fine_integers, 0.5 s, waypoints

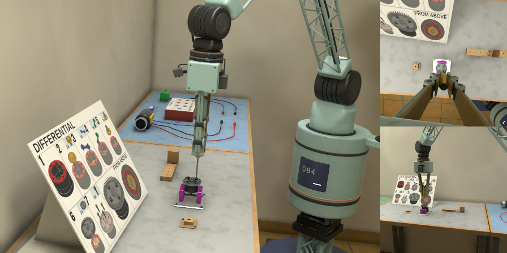R 840 -29 165, 0 0 -100, -86 -52 0, 21. Base. Camera 1839 758 584, -74 -61 -28, -65 76 7
83986,-2889,16471,27355,-15448,10,2068,0,0,0

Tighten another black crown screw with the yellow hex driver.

84017,-2857,16447,19176,-24889,24,3,-32,-10,5
